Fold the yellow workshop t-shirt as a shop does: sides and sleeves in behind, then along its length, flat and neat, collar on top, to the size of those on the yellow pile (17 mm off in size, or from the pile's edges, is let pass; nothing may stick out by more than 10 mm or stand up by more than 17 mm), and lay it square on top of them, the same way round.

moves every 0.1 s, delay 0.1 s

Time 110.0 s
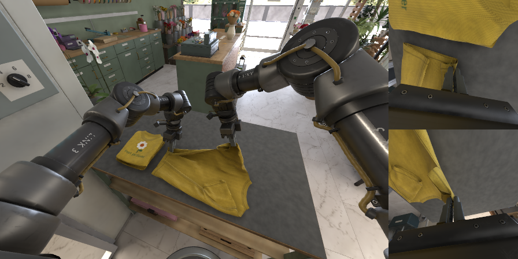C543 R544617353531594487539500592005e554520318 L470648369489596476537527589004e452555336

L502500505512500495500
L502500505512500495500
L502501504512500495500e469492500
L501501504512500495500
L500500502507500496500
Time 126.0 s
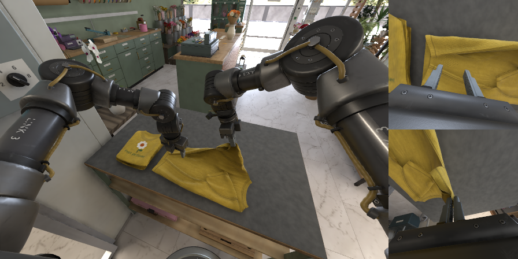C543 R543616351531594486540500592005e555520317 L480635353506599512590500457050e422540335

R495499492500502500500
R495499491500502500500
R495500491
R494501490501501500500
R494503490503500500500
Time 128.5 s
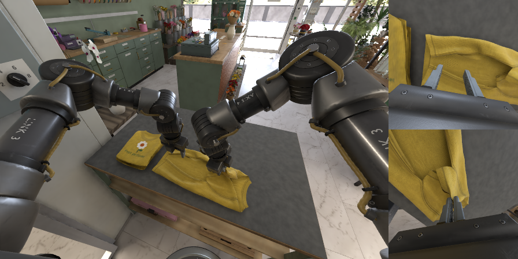C543 R530631330530594515550471582005e556525319 L480635354506599512590500457050e422540335

hold
hold
R499502498501500499500
R498505495502500499500
R498507493503500499500
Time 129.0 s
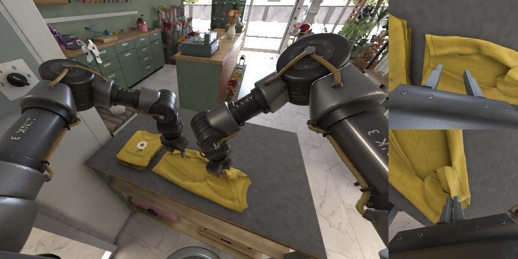C543 R530632329530594516550470581005e555526319 L480635354506599512590500457050e422540335

R498506493503500499500
R497506493503500499500
R497506493
R497506493502500500500
R498506493503499499500
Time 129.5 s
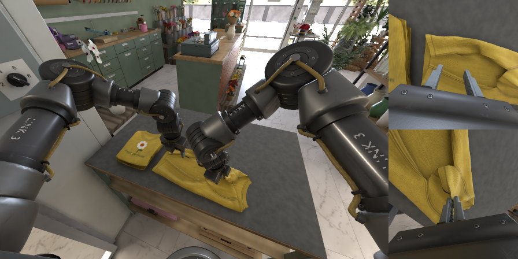C543 R529635326531593520550466580005e550528320 L480635354506599512590500457050e422540335

R497506493503499499500
R497506493503500499500
R497506494
R498506494502500499500
R499504496
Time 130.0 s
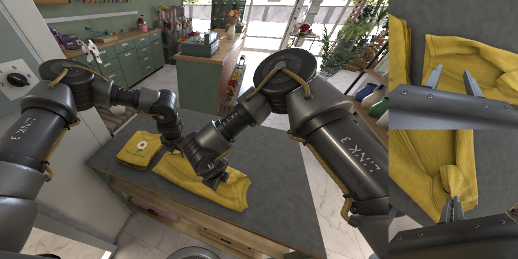C543 R527638323532592524549462578005e546531320 L480635354506599512590500457050e422540335

R500502498501499500500
hold
hold
hold
R499502498501500500500
R498504496
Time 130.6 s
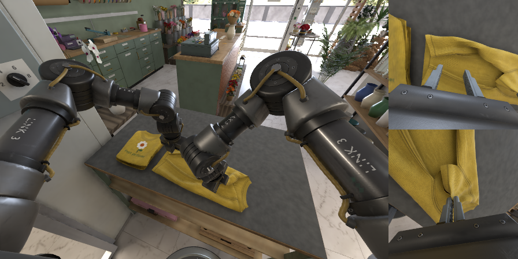C543 R527639322532591526548461578005e544532319 L480635354506599512590500457050e422540335

R497505495502500500500
R498505496
R498505496502500499500
R498506496
R497506495502500500500
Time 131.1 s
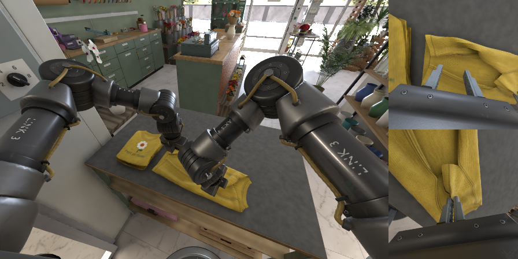C543 R526641320532591528548459577005e541535319 L480635354506599512590500457050e422540335

R498505495502500500500
R498505495
R498505496502500500500e489503497
hold
R500501499
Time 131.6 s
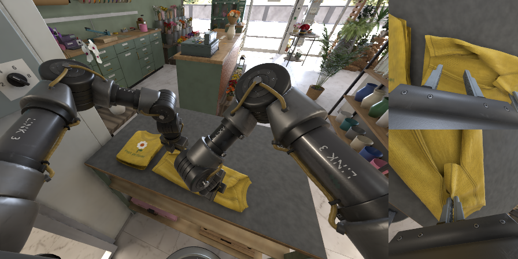C543 R525644318532590530548457576005e537538318 L480635354506599512590500457050e422540335

hold
hold
R500500500
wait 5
R500500499500500500522
hold
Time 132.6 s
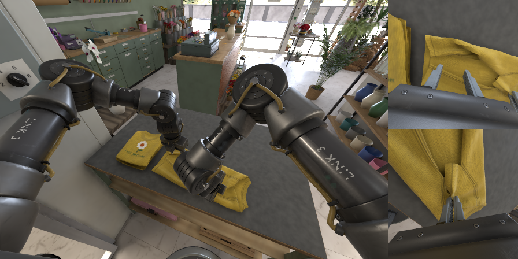C543 R525645318532589531548456576005e536538318 L480635354506599512590500457050e422540335

hold
hold
hold
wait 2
R499499499
R499499498
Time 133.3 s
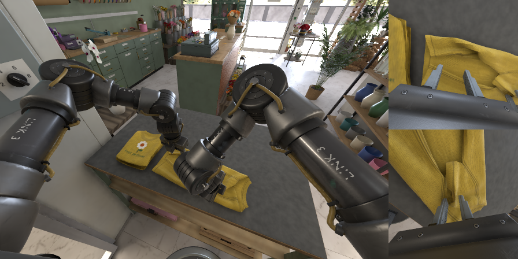C543 R525645318532590531548456576027e536538318 L480635354506599512590500457050e422540335

R499498498
R499497498
R499495497
R498494496
R498492496
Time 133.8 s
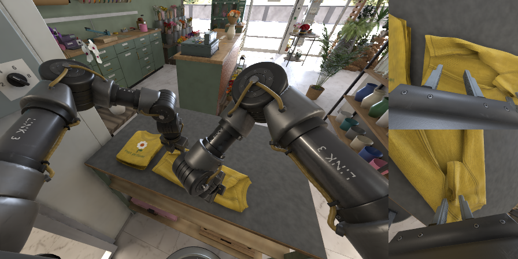C543 R524643316532589531548456576027e535537318 L480635354506599512590500457050e422540335

R498489496
R499487497
R499486497
R500486498497500501500
R501486499494500503500
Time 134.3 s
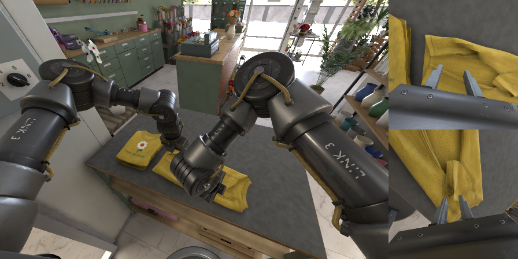C543 R523638315532590531548457576027e535532317 L480635354506599512590500457050e422540335

R503486499492500505500
R504486498491501506500
R505484498491501505500
R505484497490501505500
R506483497490500506500
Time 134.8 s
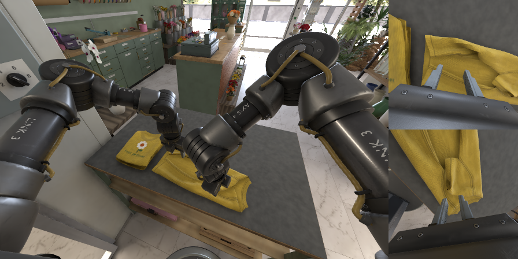C543 R525630314525595518552471581027e548525318 L480635354506599512590500457050e422540335

R507483498490500506500
R506486499493500504500
R503493499
R500498499499501501500
hold
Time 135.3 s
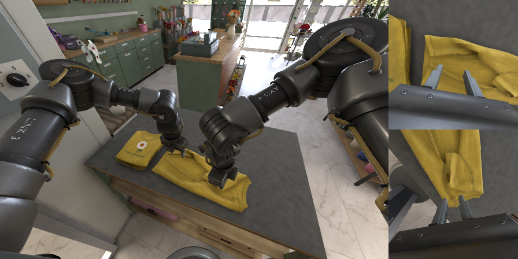C543 R527624313518598507553484583027e562520318 L480635354506599512590500457050e422540335

R500500500
R501501500500501500526
R500502501501507500500 L500501501500499500500
R499504503502513501500 L500502503500497500500
R498505504502517501500 L499503504500497500500
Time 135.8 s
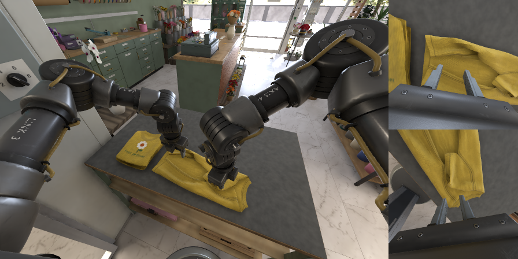C543 R527625313518598506559484580037e563521318 L480635354506599512590500457050e422540335

R498505503502517502500 L500503504499497500500
R498505503502517502500 L500502504499497500500
R498505503502517502500e502504502 L500502504499497500500
R498505503502518502500e500504501 L500502503500497500500
R498505503502517502500 L500503504500497500500
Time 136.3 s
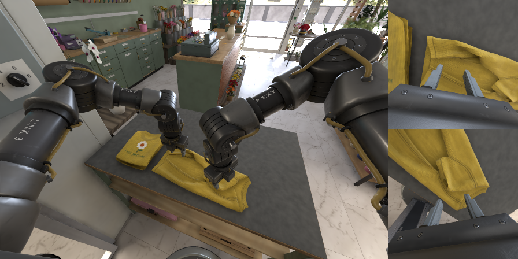C543 R526627315517599504579484559053e564524319 L480637356505599511593500462050e423541336

R498505503502517502500 L500503504500497500500
R498505503502517502500 L500502504499497501500
R498505503502517501500 L500502503499497501500
R498505503502517501500 L500502503499497500500
R498505503502517502500 L499503503500497500500
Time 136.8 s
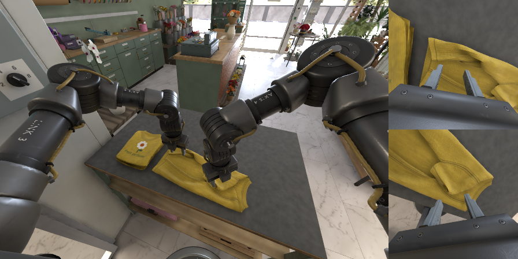C543 R525630317515599503593485533053e565527320 L480638358504599511594500467050e424542336

R498505503502517502500 L499503504500496500500
R498505504502517502500 L500502504
R499505503502517502500 L500502504499497500500e503497500
R498505503502517502500 L500502503499497500500e503498500
R498505503502517502500 L500502504499496500500
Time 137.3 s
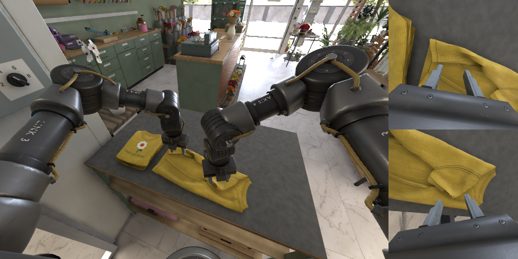C543 R524632318513599502599487504053e566530321 L480639359503599510596500472050e425543336

R498505503502518502500 L499502504
R498505503502518502500 L499502504500497501500
R498505503502517502500 L499503503500497501500
R498505503502517501500e499503501 L500503503499497500500
R498505503502517501500 L500503504499497500500
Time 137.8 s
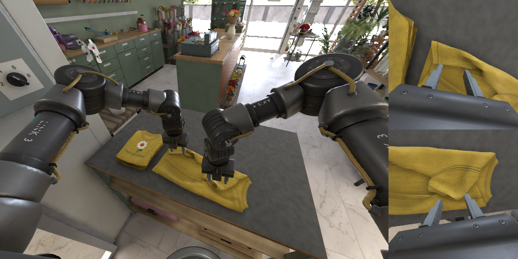C543 R523635320510599502596491474053e568534322 L480640361502600509597500477050e427543336

R497505503502517502500 L500502504500497500500
R498505503502517502500 L500502503500497500500
R499505503502517502500 L500502503499497500500
R499505503502517502500 L500502504499497500500
R498505503502517502500 L500503504499497500500
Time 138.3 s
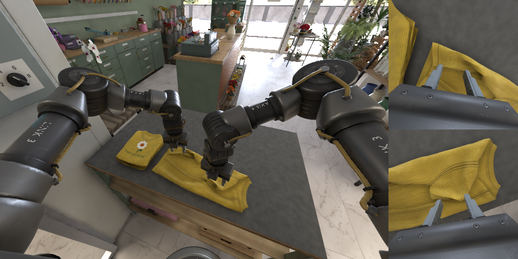C543 R522638321508600503585495447053e569537323 L479641363502600508598500482050e428545337

R498505504502517502500 L500503503500497500500
R497505503502517501500 L500503503500497501500
R498505503502517501500 L499502504500497501500
R498504502502516502500 L500502504499497500500
R499503502
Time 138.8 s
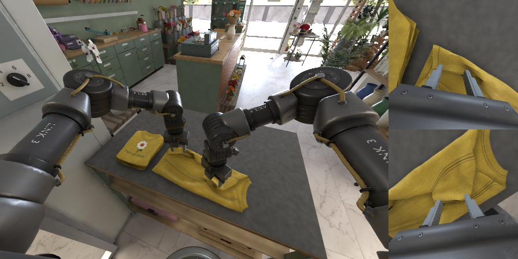C543 R521640323507600504566499425053e569541323 L479643365500600507599501487050e430546337

L500500501500499500500
R500500500500500500500
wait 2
R500500500
R500503500 L500504500
R500506501 L500508500
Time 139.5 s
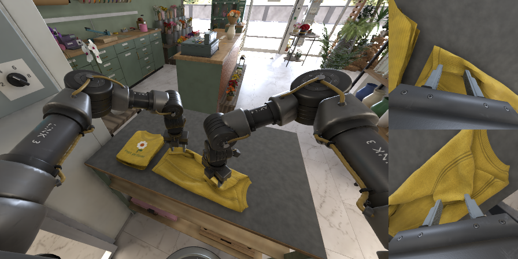C543 R521640323506600504562500421053e570542323 L479643366500600507599500489050e430547337

R500508501 L500510499
R501508501 L501509500
R501507500 L500508500
R500507500 L500507500
R500506500 L500505499
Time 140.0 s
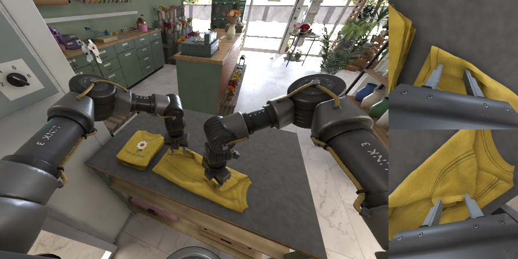C543 R521644324506600504562500421053e570545323 L479647366500600507599500489050e430550337

R500506500 L500504499
R500505500 L500502500500502500500
R500504500 L499501500500505500500
R500503500 L499500499500506500500
R500503500 L498500499500506500500
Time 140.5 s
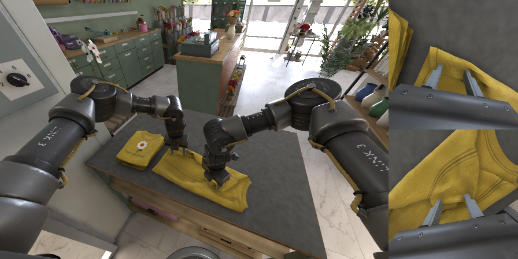C543 R521647324506600504562500421053e570547324 L479649365501600507599500485050e430551337

R500503499 L497500499500506500500
R500503499 L496500499500506500500
L496500499500506500500
R501502499 L496500499500506500500
R501502498 L495500498500507500500
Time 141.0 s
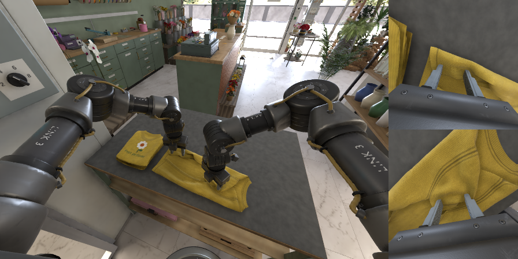C543 R521648324506600504562500421053e570548324 L478649365501600507597500475050e429550337

R501502498 L495500498500506500500
R500502498 L494500498500506500500
R500501498 L495500498500506500500
L496500499
hold
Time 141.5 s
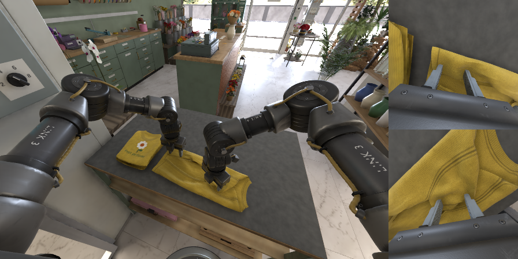C543 R522648323506600504562500421053e570548324 L475649364502600507594500465050e426549337

hold
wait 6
R500502500 L500502500
hold
R501503500 L500503500
L500503500
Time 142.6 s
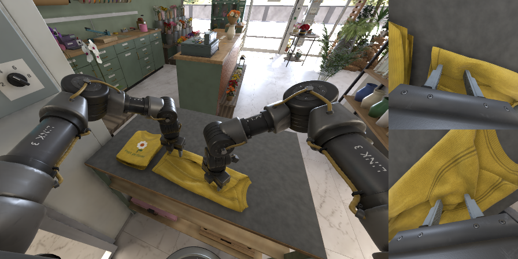C543 R522649323506600504562500421053e570548324 L475649364502600507594500465050e426549337

hold
R500503500 L500503500
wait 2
R501501500 L500502500
R501495499 L500496500
R500487500 L500488500
R500483500 L500484500
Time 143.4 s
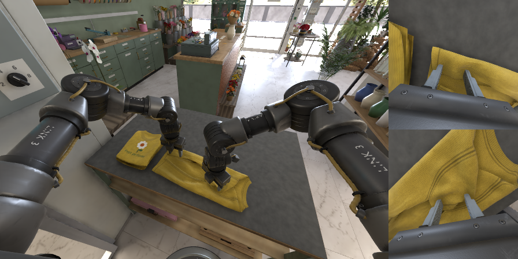C543 R522647322506600504562500421053e570548324 L475648364502600507594500465050e426549337

R500484500 L501485499
R504488501500496500500 L504489498500501500500
R509492503500492500500 L510492498500502500500
R517494506500489500500 L518494498500503500500
R522495507500489500500 L524495497501502500500
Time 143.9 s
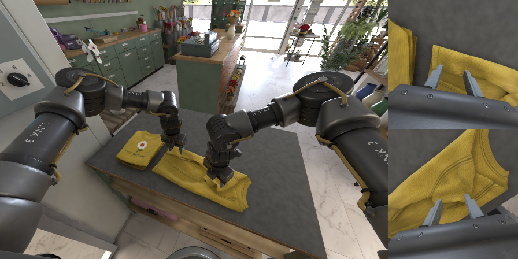C543 R524641323505600505567500426053e573543323 L478642364502600507593500463050e426545336

R525496508500489500500 L527496495501502499500
R525498508500489500500 L526498494501502499500
R524499508500489500500 L524499495501502499500
R521500507500489500500e520494495 L522500496501502500500
R520500507500489500500 L522500497500502500500
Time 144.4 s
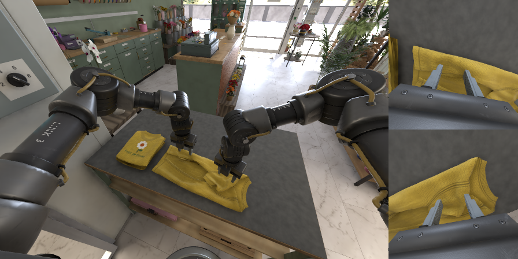C543 R536640327504600506580500440053e584541321 L490641361504600508592500460050e435545337

R520500506500489500500 L522501496500503500500
R521501506500489500500 L521502496
R520502506500489500500 L520503496501502499500
R513501505 L513502498
R505500502500497500500
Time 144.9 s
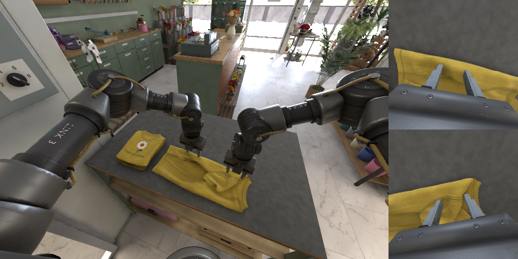C543 R545640330503600506590500455053e593539318 L500642360504600509590500457050e444546337

L500500500
hold
hold
R502502505499504500500 L501502500499500501500
R503505510498507501500 L501504500498500502500
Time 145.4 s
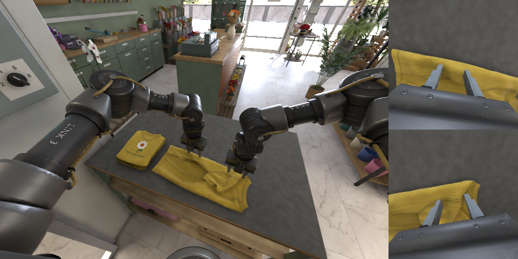C543 R546640331503600506590500456053e595539318 L500642360505599509590500457050e445547336

R502507511498509501500 L500506500497500502500
R502507508498509501500 L499507501497500501500
R501507505 L499507500497500501500
R500507502 L499507500
R499509500 L500507500
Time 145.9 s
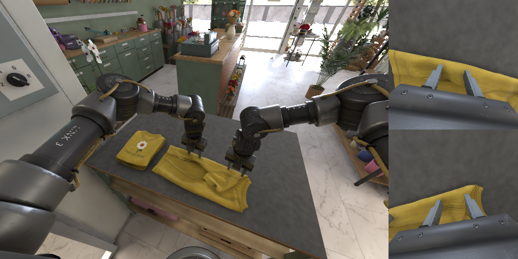C543 R547644335502600503584500445053e595542318 L500645360502600504590500457050e448549336

R500510499 L501507500
R500511500 L501507500
R500510500 L500507499
hold
hold
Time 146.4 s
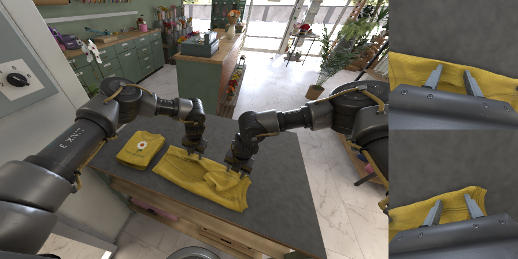C543 R547649334502600503584500446053e595546319 L500649360502600504590500457050e449551336

R500500500 L500500500
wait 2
R500501500 L500501500
R500502500 L500502500
R500504500 L500503500
R500505500
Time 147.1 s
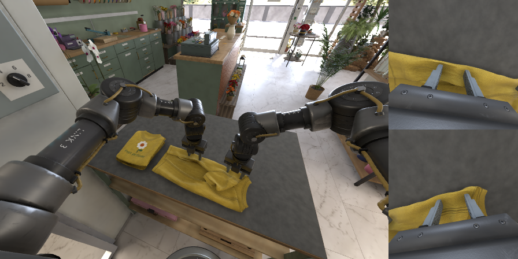C543 R547649335502600503584500446053e595547319 L500649360502600504590500457050e449552336

R500505500 L500503501
hold
L500504501
hold
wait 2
R500494500 L500494501
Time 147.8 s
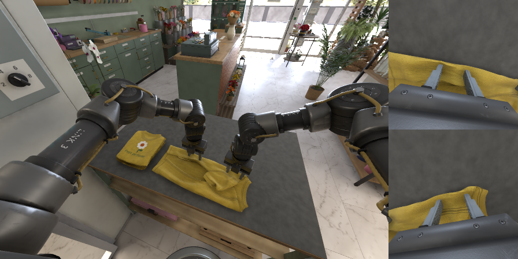C543 R547650335502600503584500446053e595548320 L501649360502600504590500457050e449552337

R500485500 L500485500
R500480500 L500480501
R500482499 L499482498
R498487501 L497487496501501500500
R495492503500499500500 L493492493
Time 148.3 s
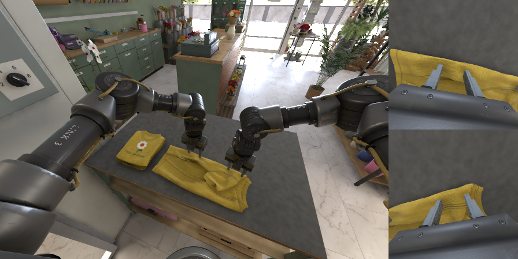C543 R547643335502600503584500446053e595543318 L500642360502600504590500457050e448548336

R491495506 L488495489501501499500
R488496507500498500500 L483496484
R486496508500498500500 L479496479501501499500
R484497509500498500500 L477497477
R485498510 L477498476501501500500
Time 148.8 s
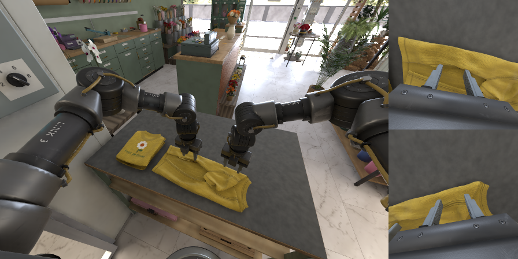C543 R542640338502600503585500448053e592541319 L493640352503600506589500455050e439545337

R485499509500498500500 L479499477
R486499509 L480500479500501500500
R487499508500498500500 L481500481500501499500
R488500507 L482501482501501499500
R488501507500498500500 L482501481e482497498
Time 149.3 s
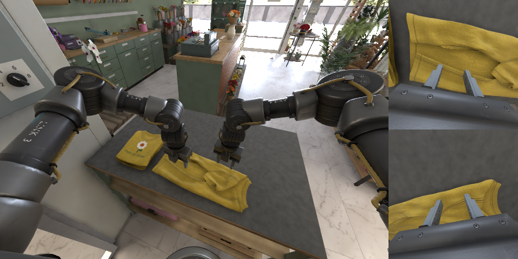C543 R535640342502600503587500450053e584541321 L483640342504600508589500454050e427544336

R488501508500498500500 L482502481501501500500
R488502508500498501500 L482502482
R488502507500498501500 L482504481500501500500
R488502507 L483503483500501500500
R492501505 L489502488
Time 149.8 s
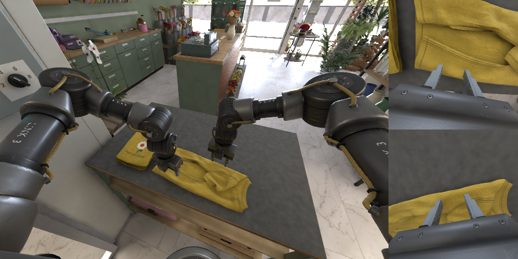C543 R529641346501600502588500453053e578543323 L474641333505599509588500452050e418545335

hold
R500500500 L500500499500500500500
hold
hold
R500504500 L500504500
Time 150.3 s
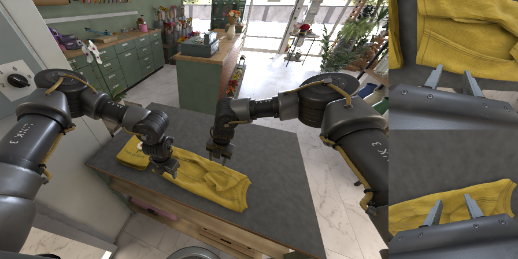C543 R527642347501600503588500453053e576544323 L472642331505599509588500452050e415545335

R500508500 L500508500
R500512500 L500511500
R500512500 L500510500
R500512500 L500510500
R500511500 L500511499
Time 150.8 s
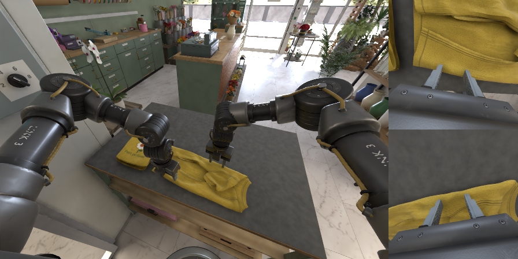C543 R527646347501600503588500453053e575546323 L472646331505599509588500452050e416548335

R500510500e497504500 L500511500
R500510500 L500510500
R500506500 L500506500
hold
hold
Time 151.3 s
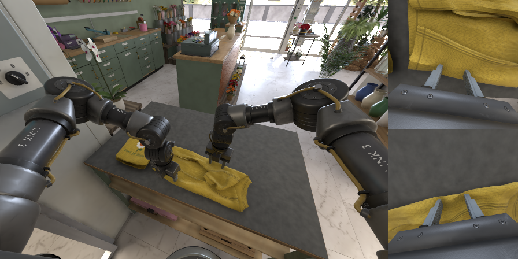C543 R527648347501600503588500453053e574547323 L472648331505599509588500452050e416551335

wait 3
R500501500
R500502500 L500502500
R500503500
R500503500 L500503500
R500504500
hold
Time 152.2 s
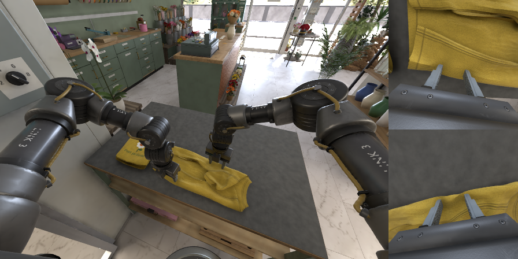C543 R527648347501600503588500453053e574548324 L472648331505599509588500452050e416551336

L500503501
L500504501
R500504500
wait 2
R500495500 L500495500
R500486500 L500487500
R500481500 L500483501
R500482499 L500483501
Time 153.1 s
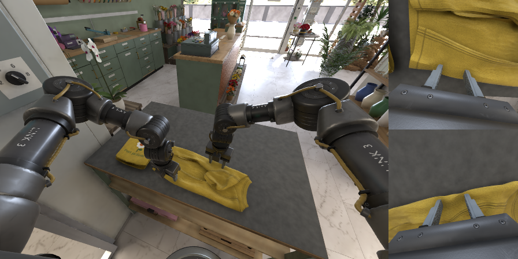C543 R527646347501600503588500453053e575546323 L472646331505599509588500452050e416549335

R499487495500504500500 L504487504
R497491492500508499500 L508491510500499500500
R495494486500511499500 L514494519499498501500
R492496481500511500500 L517495526499497501500
R492497477500512500500 L520496529
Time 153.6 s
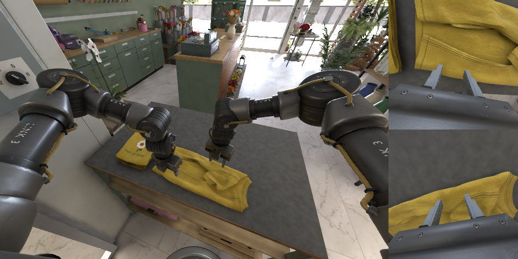C543 R526640344502600503584500445053e575542323 L475641335505599509588500453050e418545335

R492498476500512500500 L520498528499498500500
R493499478500511500500 L519500526499498500500
R493501479500511500500 L517501525499498500500
R493503481500511500500 L517503524500498501500
R493504481499511500500 L517504524500498501500
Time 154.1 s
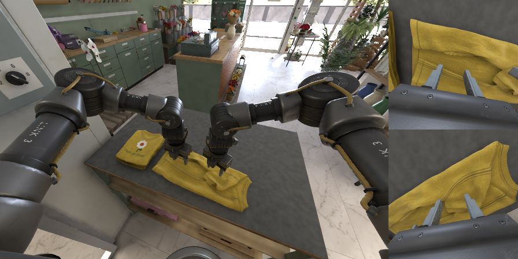C543 R523639333502600503572500430053e575543323 L484640348504600507590500456050e427545337

R493505481499511500500e493504501 L517506524500498500500
R494507482500511500500 L516508522500498500500e521505501
R496509488500507500500 L510510514e517504500
R498511494 L504511506e509506500
R500513499 L500513501
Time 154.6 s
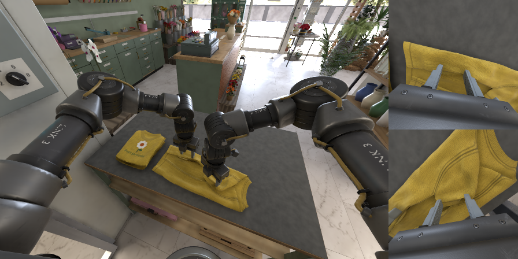C543 R519643325503600502558500419053e572546324 L492643359503600506591500459050e438548337

R500511501 L500511500
R500510500 L500509500
R500507500 L500506500
hold
R500502500
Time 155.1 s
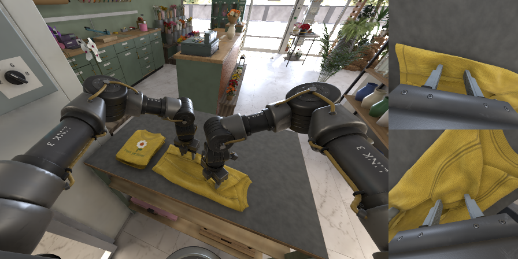C543 R519647325503600502558500419053e571550324 L492647359503600506591500459050e439551337

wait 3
L500502500
R500503500 L500503500
hold
L500503500
R500503500 L500504500
hold
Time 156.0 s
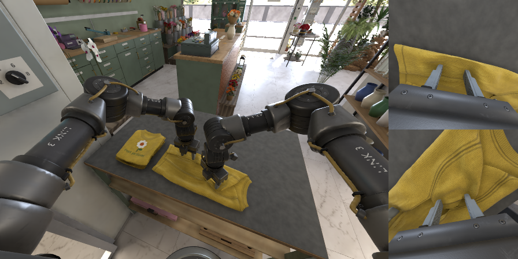C543 R519647325503600502558499419053e571550324 L492648359503600507591500459050e439551337

R500504500 L500504500
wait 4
R500495500 L500495500
R500487500 L500487500
R500481501 L500482500
R501480501 L500481499
R502482506500499500500 L498482498501502499500
